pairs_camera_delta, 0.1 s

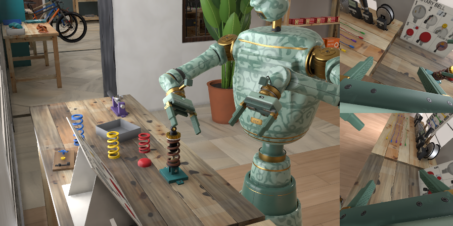R 57 48 1389, 25 80 -55, -70 -25 -67, 110. L 244 45 1286, -60 77 -22, -61 -26 75, 110. Base. Camera 745, -1 -94 -33

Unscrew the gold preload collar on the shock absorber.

R: position x=+2 y=+12 z=+19 rotation rx=+13.3 ry=-4.8 rz=+1.5 | L: position x=+0 y=+0 z=+0
